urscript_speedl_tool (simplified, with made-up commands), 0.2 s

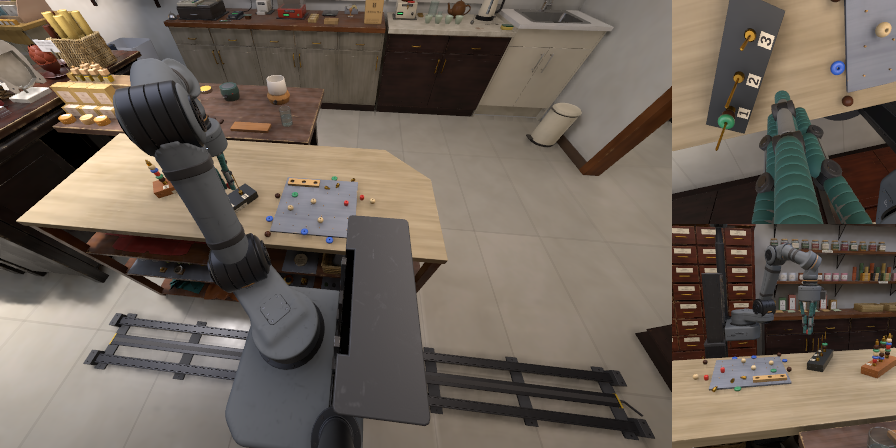R -347 510 533, 0 100 1, 91 -1 41, 16. Camera 661, 0 81 59, 100 0 0

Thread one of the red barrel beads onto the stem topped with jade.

speedl(in_tool([0.029, -0.214, -0.073, 0.00, 0.00, 0.00]), a=5)
rq_move(240)
